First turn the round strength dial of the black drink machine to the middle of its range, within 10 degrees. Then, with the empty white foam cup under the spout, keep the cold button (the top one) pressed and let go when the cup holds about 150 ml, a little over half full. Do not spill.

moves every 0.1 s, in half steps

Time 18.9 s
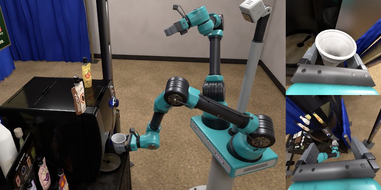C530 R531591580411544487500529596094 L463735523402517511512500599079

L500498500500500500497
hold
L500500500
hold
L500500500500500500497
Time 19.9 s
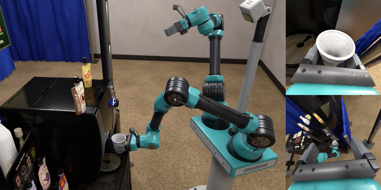C530 R531591580411544487500529596094 L463735523402517511512500599073

L500500500500500500497
hold
hold
L500500500500500500496
L500500500500500500509
hold
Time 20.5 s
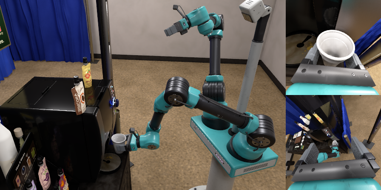C530 R531591580411544487500529596094 L463735523402517511512500599072

hold
R489510492500506500494 L504488499
R477522481500514500480 L509474498
R462536468498522502500 L513460495
R449548457495528503476 L515456489
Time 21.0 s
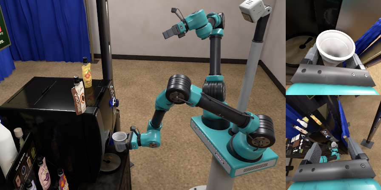C530 R528594578411544493507529595077 L465731523402518512512500599073

R441558449495530505500 L506468462
R439560449492530509477 L497486434500502500500
R437560447490526510500 L488498418
R437560447487522512478 L481504421500502500500
R438562445485518513500 L466506434
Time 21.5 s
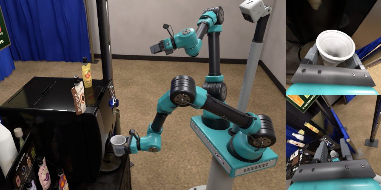C530 R510611563408537515530539587033 L464726506402518513513500599073

R438562445483514515477 L453506450
R438562443481512514500 L448508465
R438560443477510514482 L452508476
R438558443474506515500 L463506482
R440560445472504517500 L474504489
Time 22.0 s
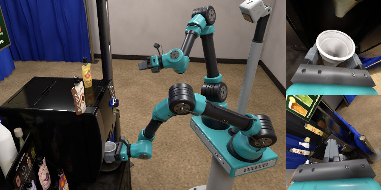C530 R493627547406527519532559574000 L451728497402517513513500599073

R440560445469502514500 L487502495
R440560443467500514500
R447554449469498514500 L500500500
R452548454471498511500
R466534469478498508500
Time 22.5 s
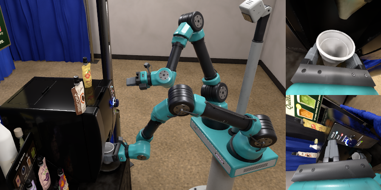C530 R477642533403519512523581554000 L449728496402518513513500599073

R479522482487498505500
R490510490493498503500
R497504493
R498502498
hold
